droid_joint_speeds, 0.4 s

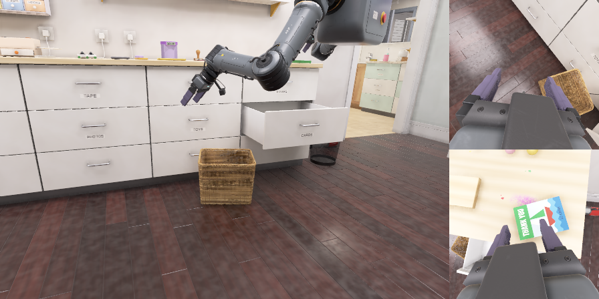R joints 53 23 46 75 -1 -99 -43, 575 -691 908, 59 -9 -80, -14 -99 0, 64. L joints -3 41 -1 111 -42 -61 80, 512 404 656, 60 20 -77, 31 -95 0, 94. Torso joints 218. Base. Camera -437 1218 836, 64 -70 -31, -74 -68 2

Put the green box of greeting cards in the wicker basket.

[0.00, -0.01, 0.00, 0.01, 0.00, 0.00, 0.00, 0.32, 0.00, 0.00, 0.01, 0.00, 0.00, 0.00, 0.00, 0.00, 0.000, -0.074, -0.167, 0.106]
